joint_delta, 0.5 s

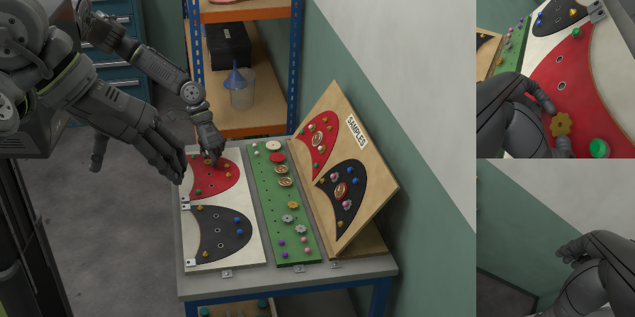R joints 37 122 -8 118 116 -70 20, 365 -388 546, 0 0 -100, 100 0 0, 81, tips 13 -10 103, 18 89 104, 3 90 105, -11 90 102, -24 88 86. L joints -11 62 -24 97 92 -36 -62, 351 326 3, 0 -1 -100, -56 83 0, 17, tips 14 -18 91, 15 -58 92, 5 -37 54, -8 -35 49, -18 -35 44. Torso joints 904. Base. Camera 517 -872 923, -5 80 -60, 100 5 -2

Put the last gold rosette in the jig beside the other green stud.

R499500500499500500500500 L542508491578329506782508t499504500i499493500m500501507r500501505l500501504 B500500500
